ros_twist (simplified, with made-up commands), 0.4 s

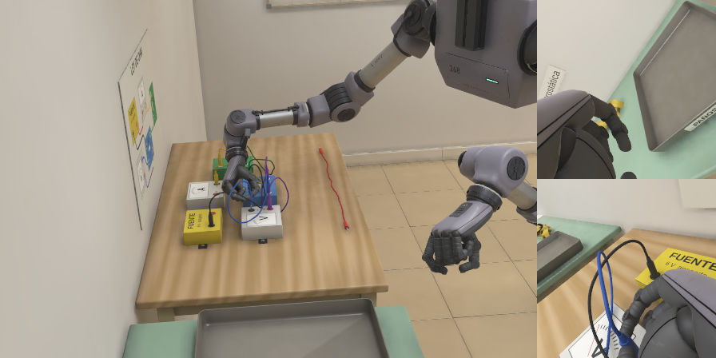R 512 -369 76, -27 78 -57, 96 17 -22, 0, tips 14 35 108, 21 54 110, 5 45 62, -12 43 55, -28 41 51. L 463 361 208, 21 38 -90, -96 24 -12, 10, tips 15 -29 108, 22 -64 110, 5 -43 74, -11 -40 66, -27 -38 59. Base. Camera 1241 1141 918, -42 -80 -42, -87 48 -6

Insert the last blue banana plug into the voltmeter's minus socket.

right_twist: {linear: {x: 0.001, y: 0.000, z: -0.011}, angular: {x: 0.00, y: 0.00, z: 0.00}}
right_gripper: {position: 0.000}
right_thumb: {thumb_x: 0.000, thumb_y: 0.000, thumb_z: 0.000}
right_index: {index_x: 0.000, index_y: 0.000, index_z: 0.000}
right_middle: {middle_x: 0.000, middle_y: 0.000, middle_z: 0.000}
right_ring: {ring_x: 0.000, ring_y: 0.000, ring_z: 0.000}
right_little: {little_x: 0.000, little_y: 0.000, little_z: 0.000}
left_twist: {linear: {x: 0.000, y: 0.000, z: 0.000}, angular: {x: 0.00, y: 0.00, z: 0.00}}
left_gripper: {position: 0.010}
left_thumb: {thumb_x: 0.000, thumb_y: 0.000, thumb_z: 0.000}
left_index: {index_x: 0.000, index_y: 0.000, index_z: 0.000}
left_middle: {middle_x: 0.000, middle_y: 0.000, middle_z: 0.000}
left_ring: {ring_x: 0.000, ring_y: 0.000, ring_z: 0.000}
left_little: {little_x: 0.000, little_y: 0.000, little_z: 0.000}
cmd_vel: {linear: {x: 0.000, y: 0.000}, angular: {z: 0.000}}
